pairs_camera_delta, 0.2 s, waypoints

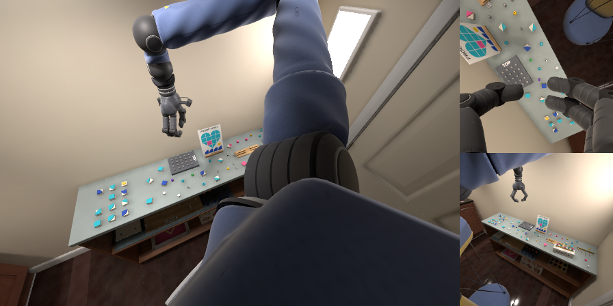R -230 -104 715, 0 68 74, -15 73 -67, 32, tips 0 -30 158, 15 24 160, -15 24 160. Base. Head -58 48. Camera 879, 0 -66 -75

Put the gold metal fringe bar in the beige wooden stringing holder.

position x=+64 y=-30 z=+90 rotation rx=+0.5 ry=-2.8 rz=-3.4 grip=-3 thumb thumb_x=+0 thumb_y=+4 thumb_z=+0 index index_x=+0 index_y=+0 index_z=+0 middle middle_x=+0 middle_y=+0 middle_z=+0 | base forward=+0 left=+1 turn_left=+0.0
